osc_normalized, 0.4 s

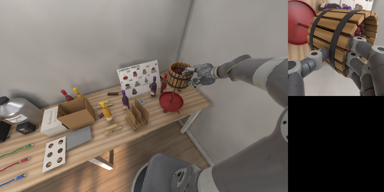R 605 79 406, 51 51 -69, 49 49 72, 13, tips 0 -26 175, 30 17 179, 0 10 178, -30 19 179. Base. Camera 15 182 841, 61 21 -76, 32 -95 0

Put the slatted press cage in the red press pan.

[-0.002, 0.010, -0.052, -0.008, -0.012, -0.001, 1.00, 0.000, -0.009, 0.001, 0.000, 0.000, 0.000, 0.000, 0.006, 0.003, 0.000, 0.000, 0.000, 0.000, 0.000, 0.000]
